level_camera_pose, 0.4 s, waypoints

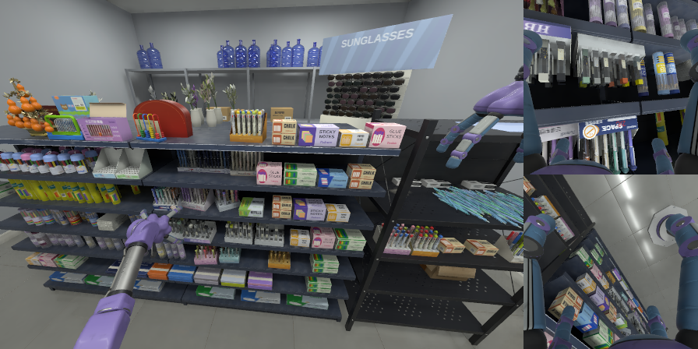R 586 158 423, 0 100 0, -99 0 -16, 195, tips 0 -110 179, 109 0 179, 0 109 179, -109 0 179. L -520 642 712, -26 59 76, -61 51 -61, 195, tips 0 124 171, 123 0 171, 0 -122 171, -123 0 171. Camera 1562, 0 43 90, 100 0 0
R646539356500600500401500484195t500500500i500500500m500500500r500500500 L370660428474559576439551439195t500500500i500500500m500500500r500500500

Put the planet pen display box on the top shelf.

L365663441498562579431556455195t500499500
